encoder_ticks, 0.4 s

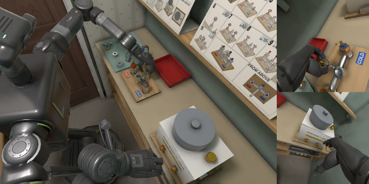R joints 86 82 -58 138 -103 86 -125, 362 -293 237, 0 0 -100, 100 0 0, 96, tips 15 -12 123, 21 106 124, 4 106 125, -13 107 122, -28 104 102. L joints 110 62 -119 113 65 -44 46, 494 247 92, -1 0 -100, -95 31 1, 34, tips 15 -22 124, 24 -72 125, 6 -72 125, -10 -40 66, -22 -39 59. Torso joints 259. Base. Camera 347 -406 834, 8 56 -82, 99 -17 -2
3029,2980,1391,3623,880,3030,630,96,15,-12,123,21,106,124,4,106,125,-13,107,122,-28,104,102,3298,2748,694,3339,2782,1546,2574,34,15,-22,124,24,-72,125,6,-72,125,-10,-40,66,-22,-39,59,259,0,0,2048

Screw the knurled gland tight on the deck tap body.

3036,2979,1395,3622,887,3035,628,96,15,-12,123,21,106,124,4,106,125,-13,107,122,-28,104,102,3263,2623,746,3366,2652,1168,3193,35,15,-22,124,24,-72,125,6,-72,125,-10,-41,66,-21,-39,60,256,0,0,2048
